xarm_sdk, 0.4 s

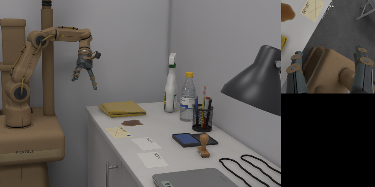R 119 276 1018, 60 -11 -80, 45 -77 44, 106, tips 0 -64 122, 10 63 123, -10 62 123. Camera 1856 -67 1414, -92 31 -24, 32 95 3
arm.set_servo_cartesian([119.0, 276.0, 1017.8, 150.9, -24.4, 43.2])
arm.set_gripper_position(850)
arm.move_thumb(0.0, -63.5, 122.3)
arm.move_index(9.7, 62.5, 123.2)
arm.move_middle(-9.7, 62.5, 123.2)

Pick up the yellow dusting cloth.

arm.set_servo_cartesian([74.3, 354.6, 994.6, 165.8, -13.7, 66.3])
arm.move_thumb(0.0, -63.4, 122.3)
arm.move_index(9.7, 62.3, 123.3)
arm.move_middle(-9.7, 62.3, 123.3)
